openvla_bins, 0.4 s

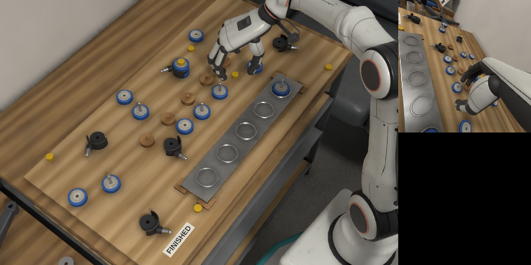R 110 -179 1442, 2 58 82, -99 9 -4, 59, tips 21 26 177, 34 107 178, 9 107 178, -14 57 93, -30 55 85. Base. Camera 1190, -1 -58 -82

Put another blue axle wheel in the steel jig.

97 134 135 127 122 120 111 128 128 128 128 128 128 128 128 128 128 128 128 128 128 128 128 128 128
